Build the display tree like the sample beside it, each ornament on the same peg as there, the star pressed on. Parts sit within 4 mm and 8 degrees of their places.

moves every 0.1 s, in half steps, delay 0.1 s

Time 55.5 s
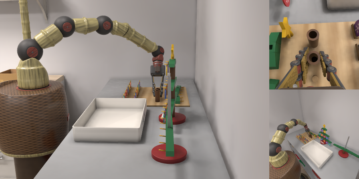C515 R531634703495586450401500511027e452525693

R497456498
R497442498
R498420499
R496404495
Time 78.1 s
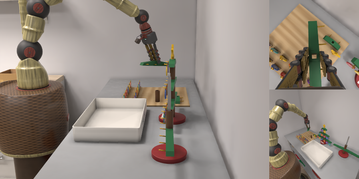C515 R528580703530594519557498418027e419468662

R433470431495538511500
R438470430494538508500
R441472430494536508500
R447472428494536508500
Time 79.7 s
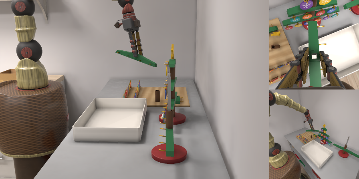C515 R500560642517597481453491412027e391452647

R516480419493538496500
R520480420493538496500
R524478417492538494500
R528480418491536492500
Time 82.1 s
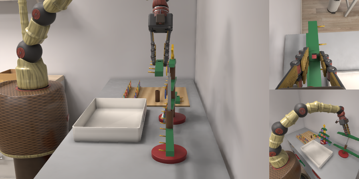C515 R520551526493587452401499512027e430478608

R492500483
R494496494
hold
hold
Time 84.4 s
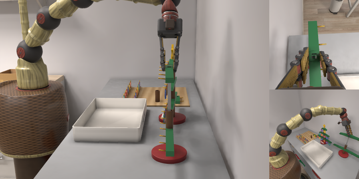C515 R528556522493587452401498512027e439488603

R498508503
R498504503
R496502502
hold
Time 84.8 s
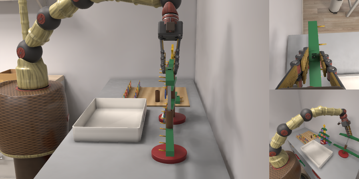C515 R529558523493587452401498512027e439489603

hold
hold
R496502502
R496512502
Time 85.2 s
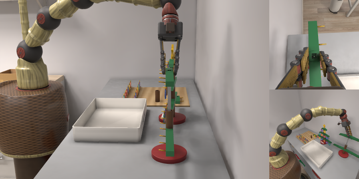C515 R529559523493587452401498512027e439489603

R496532502
R498548503
R499564502
R499570502
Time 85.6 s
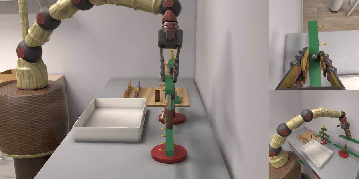C515 R529567523493587452401498512027e440490603

R496572502
R496566502
R496554502
R496540502
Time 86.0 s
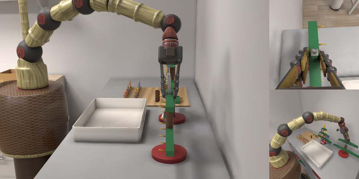C515 R529583523492587452401498512027e442495602

R496526502
R496518502
R499512502
R499508502
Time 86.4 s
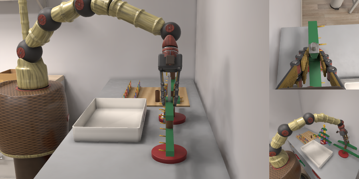C515 R528589523493587452401498512027e443497601

hold
hold
R496500502500500500513
hold
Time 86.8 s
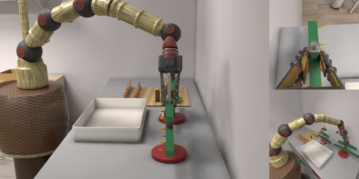C515 R529590523493587452401498512027e443498601

hold
hold
hold
hold
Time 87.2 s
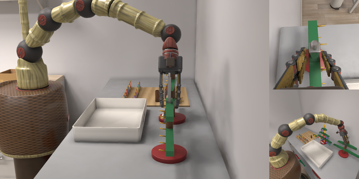C515 R529591522493587452401498512040e443498601

R498494503
hold
hold
hold
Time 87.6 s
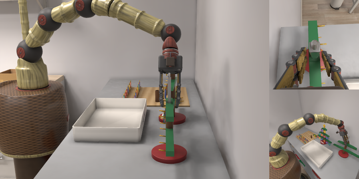C515 R529591523493587452401498512040e443498601

hold
R497486508
R497476515
R500462529
R501452542
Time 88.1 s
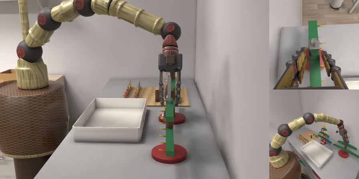C515 R529588524493587452401498512040e443497602

R501444556
R494446563
R472456556
R448468542
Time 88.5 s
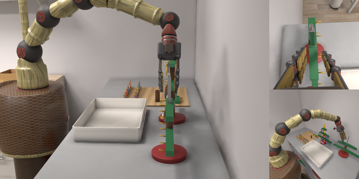C515 R529578536493587451401498511040e440490608

R418480529
R400484524
R393490530
R399494543
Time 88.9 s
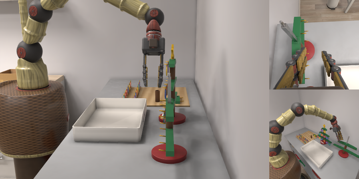C515 R511574542493587451401499511040e427476614

R423502564
R452510583
R482518599
R506524607
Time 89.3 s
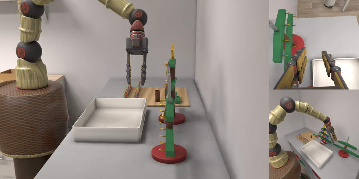C515 R497576556493587451401499511040e415467622

R520526610500500500500
R525526610
R525524610
R525524610
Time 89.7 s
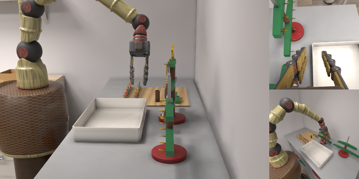C515 R501582579493587450401499511040e416467630

R525526610
R527526612
R526526609501500498500
R524528608
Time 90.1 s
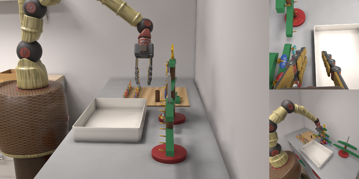C515 R507588602493587450401499511040e422470639

R524526608
R524526608
R527526607
R525526606
